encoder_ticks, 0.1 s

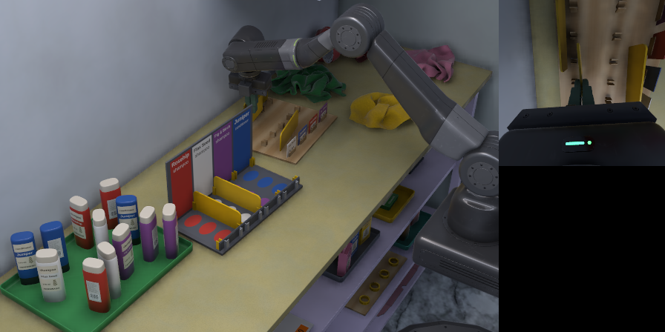R joints -4 62 46 -10 71 86, 761 -57 76, 3 -17 -99, -98 -19 0, 2. Torso joints 433. Base. Camera -291 1509 1212, 46 -68 -58, -83 -56 0
2007,2750,2566,1931,2861,3023,2,433,0,0,2048

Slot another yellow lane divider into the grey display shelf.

1997,2691,2606,1934,2869,2950,0,433,0,0,2048
